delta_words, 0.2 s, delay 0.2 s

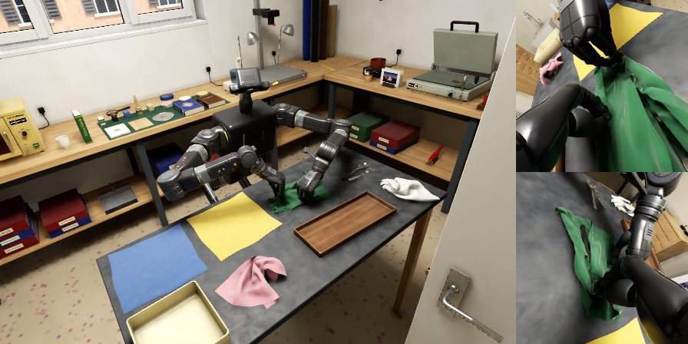R 16 778 1039, -1 100 1, 100 1 1, 0, tips 13 48 124, 22 51 126, 4 48 126, -13 47 122, -28 49 109. L 137 809 1021, 0 100 0, 81 1 59, 0, tips 16 -48 122, 24 -51 124, 7 -49 124, -10 -43 56, -22 -42 51. Base. Camera 823, -4 54 84, 100 8 0

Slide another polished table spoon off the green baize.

R left 9 away 6 tipaway 0t507533482i496478489m501490494r500500500l500500500 L right 1 down 7 away 1 tipaway 0t504473484i495514493m498513492r500501501l500500500 B500500500
